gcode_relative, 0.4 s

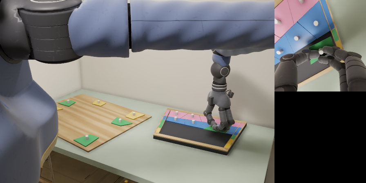R 573 -725 55, -2 -3 -100, -85 -53 3, 1, tips 0 -13 158, 15 15 161, -15 4 157. Base. Camera -517 -470 600, 94 8 -33, 8 -100 0

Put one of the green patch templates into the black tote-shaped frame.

G91 G1 X-0.2 Y-12.3 Z-12.1 A0.0 B0.1 C4.3 S0.0
